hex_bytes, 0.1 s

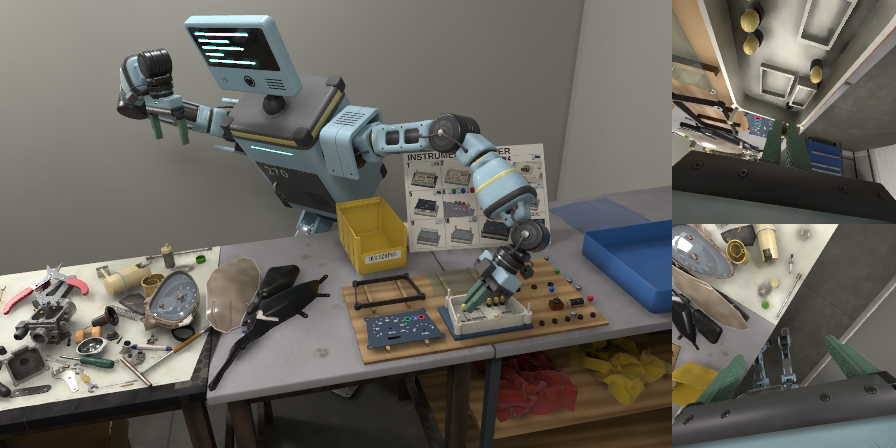R -505 417 1420, 0 100 0, -81 0 59, 110. L 254 718 950, -63 78 -9, 17 3 -98, 9. Base. Camera 792, -3 46 89, 100 7 0

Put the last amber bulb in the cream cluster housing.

80080080080080080000082680E83A7F37F581CF2B800800800
